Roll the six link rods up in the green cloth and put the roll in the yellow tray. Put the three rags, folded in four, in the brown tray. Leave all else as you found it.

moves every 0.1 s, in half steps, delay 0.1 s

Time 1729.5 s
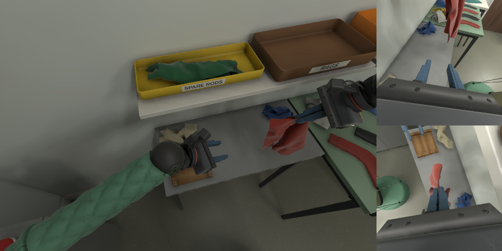C558 R581612322455587517490476597002e721609290 L528637310575556534535510407040e388625215

hold
hold
hold
hold
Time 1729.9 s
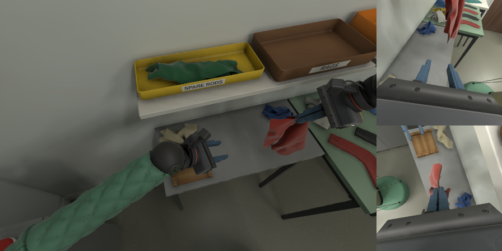C558 R581612322455587517490476597002e721609290 L528637310575556534535510407040e388625215

L503498497
L514504499501500493500
L528510501503500484500
L541518504504500477500
R501496498 L546522505504500474497e516546519
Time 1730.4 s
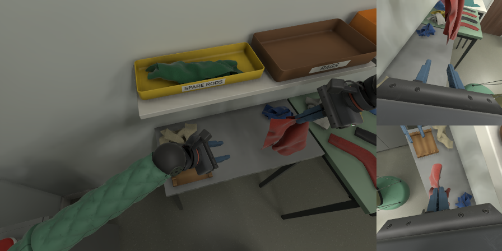C558 R581612322455587517490476597002e721609290 L531639310579550535535509407040e389630216

L551524505505502470500e519552521
L556524506506502468500e523566522
R500498497 L557526504506500468500
L559524506505500470500
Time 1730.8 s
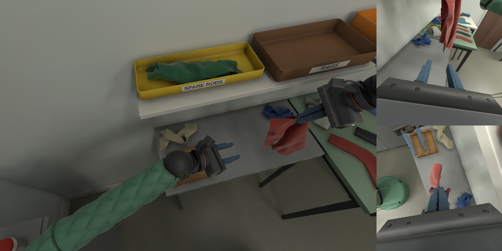C558 R581612323455587517490476597002e721609290 L541644312587534535536505407037e392638219

L557524504505500473500
L556520506505500476500
L551518505504500483500e535556530
L547516507502500489500
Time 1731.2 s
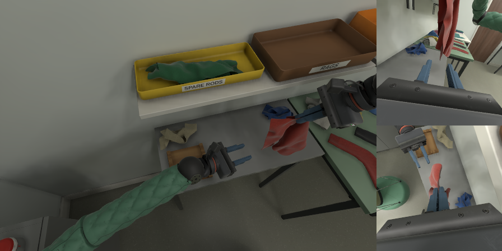C558 R581612323455587517490476597002e721609290 L553649313592515536536501407037e398653224

L543512508
L542510510501500498497
L542506510
L541506511
